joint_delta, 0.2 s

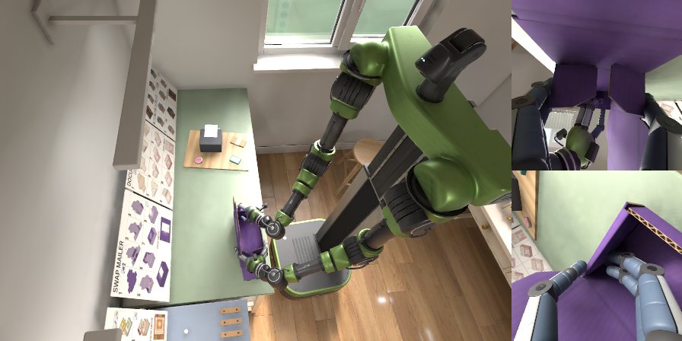R joints -45 6 63 -77 -93 -68, 466 -110 59, 37 -51 -78, -47 62 -63, 28, tips 0 -23 145, 12 23 148, -12 21 147. L joints 4 -5 72 -107 45 -30, 449 59 40, -3 -81 -59, 100 -2 -2, 120, tips 0 73 145, 12 -63 148, -12 -64 148. Torso joints 776. Base. Camera 591 453 1387, -15 -51 -85, -98 18 6

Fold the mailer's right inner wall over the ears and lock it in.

R488502486477520443486t500503499i500493498m500500500 L501500500502497498485t500488504i500518502m500507502 B500500500
